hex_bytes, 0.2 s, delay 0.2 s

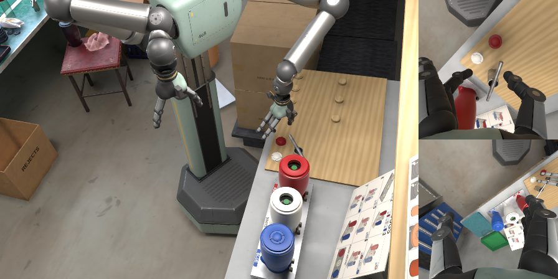R -218 933 906, -1 100 1, 78 0 62, 126, tips 0 -75 145, 23 74 147, 0 74 147, -23 74 147. L 136 1347 1170, 0 100 0, 90 0 44, 58, tips 0 38 145, 23 -99 132, 0 -37 146, -23 -102 130. Base. Camera 2300, -10 76 64, 99 12 0

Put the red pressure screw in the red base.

8048047FE80080080000080080080080080080080080080080080080088484299C7FB802841899800800800800800800800800800800800800800800800
